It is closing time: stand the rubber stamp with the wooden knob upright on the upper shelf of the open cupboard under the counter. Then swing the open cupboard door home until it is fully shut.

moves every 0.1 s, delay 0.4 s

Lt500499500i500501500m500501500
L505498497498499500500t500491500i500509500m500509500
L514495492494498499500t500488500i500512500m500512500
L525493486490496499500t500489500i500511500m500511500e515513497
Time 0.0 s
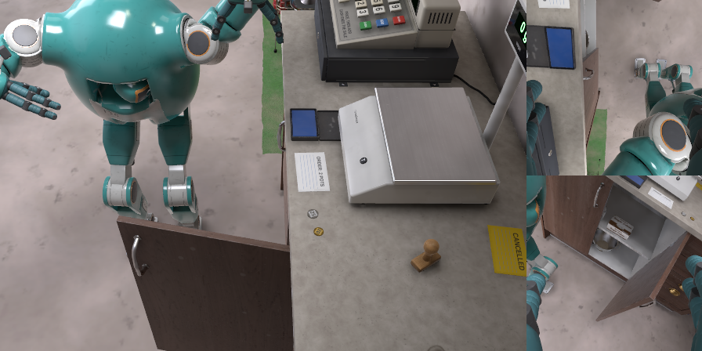C549 R381711489579559515544462418126t500425646i512574647m488574647e293735503 L492691523499600500400499501126t500575645i512426647m488426647e517669584

L534492481486495500500t500492500i500510500m500510500
L540492477483495500500t500494500i500504500m500504500
L542493475482495500500i500504500m500504500
L542495473482495500500t500498501i500505500m500505500
L543499472481496500500t500501500i500502500m500502500e513520503
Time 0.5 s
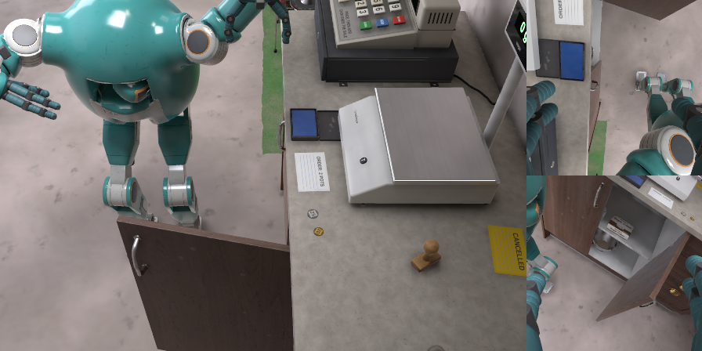C549 R381711489579559515543462418126t500425646i512574647m488574647e293735503 L500688518500599488400500496107t500563646i512439647m488439647e520672583

L544503471481496500500t500497500i500504500m500504500
L544506470481497500500t500485500i500511500m500511500
L543510468482499500500t500499499i500499500m500499500
L542515467483499500500
L540518467483500500500
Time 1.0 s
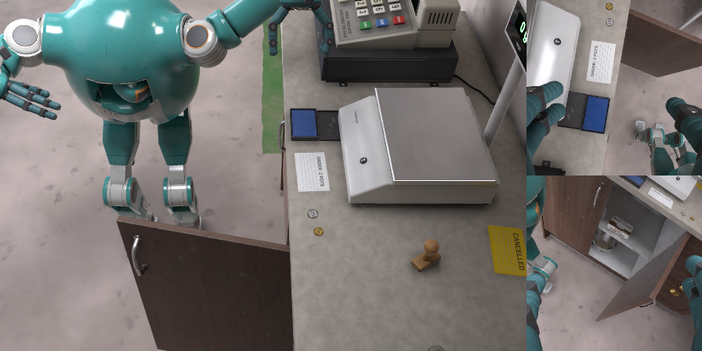C549 R381711489579559515543462418126t500425646i512574647m488574647e293735503 L523686503500590456401495489096t500558646i512445647m488445647e529683583

L538521467484501500500
L537524467486501501500
L535527465487501501500t500501500
L533528465488502501500
L531528464489502501500i500499500m500499500
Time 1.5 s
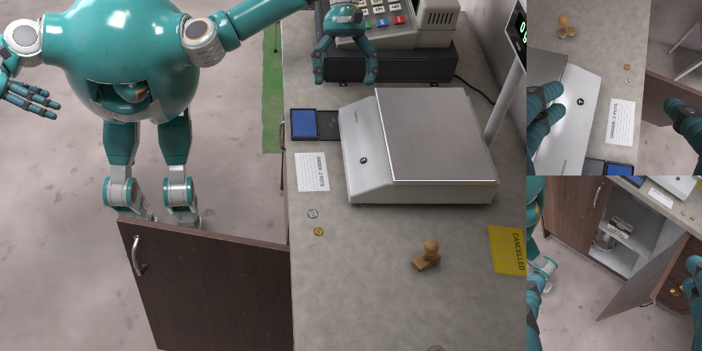C549 R381711489579559515543462418126t500425646i512574647m488574647e293735502 L546692484500571429401489490094t500556645i512445647m488445647e534694585

L530528463491501500500
L529528463492501500500
L528528462493501501500
L527527461495500501500
L525527460497498501500
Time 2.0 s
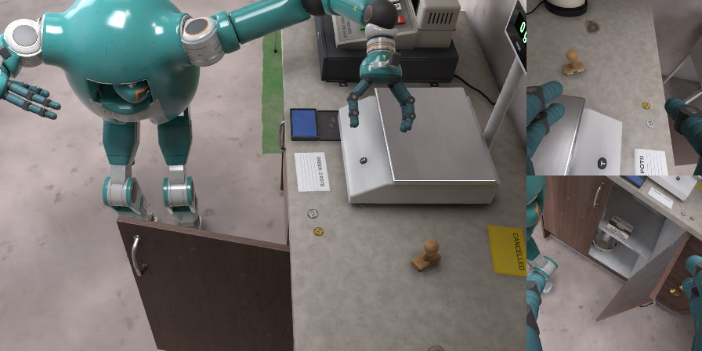C549 R381711489579559515543462418126t500425646i512574647m488574647e293735502 L564706463495553415401485496096t500557645i512444647m488444647e538701579

L523526458499496501500
L520521459502492501500
L514516461506488501500
L507510469509485501500
L500503479510483501500
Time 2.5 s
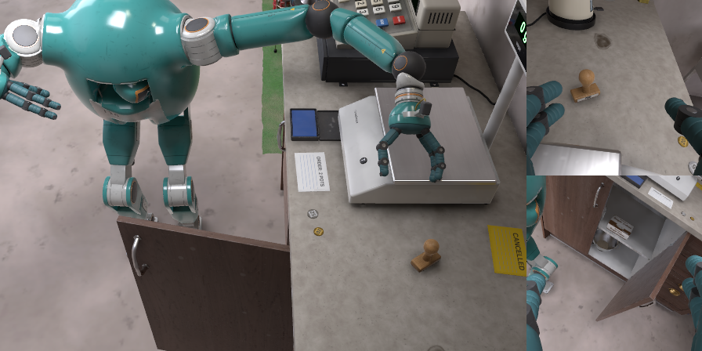C549 R381711489579559515543462418126t500425646i512574647m488574647e293735502 L578721441494545411402482497096t500557645i512444647m488444647e541704559

L496498487509482501500
L494496492508482500500
L494497495507482498500
L494498497506482496500
L495501498505483493500e494490495
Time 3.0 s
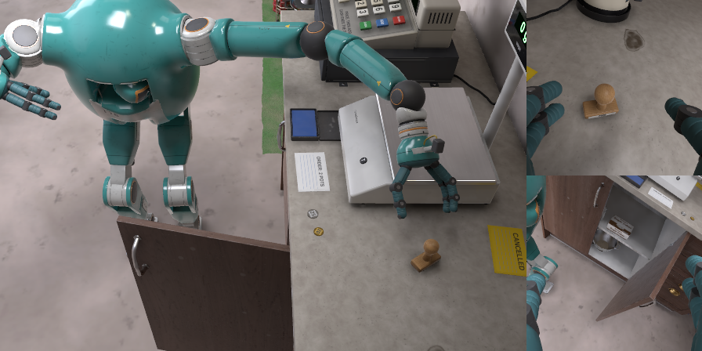C549 R381711489579559515544462418126t500425646i512574647m488574647e293735502 L583727425514557419406483471096t500557645i512444647m488444647e536704536

L498504499503485491500e496493495
L500505500502489491500
L500506500501493492500
L500503500500496495500
L500501500500498498500
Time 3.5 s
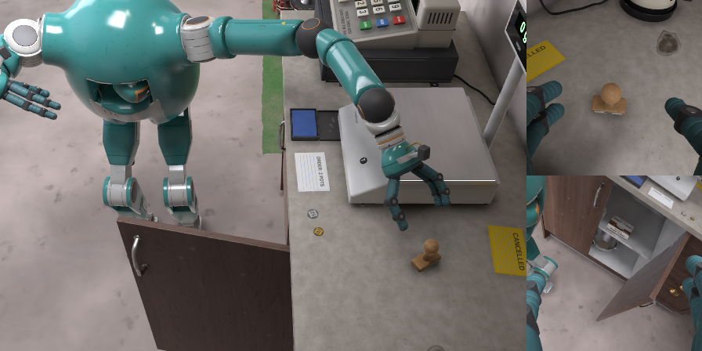C549 R381711489579559515544462418126t500425646i512574647m488574647e293735502 L581726423543563435419494441096t500557645i512444647m488444647e533700532

hold
hold
L501502500t500499500
L501510497t500490500i500508500m500508500
L502520492t500488500i500511500m500511500
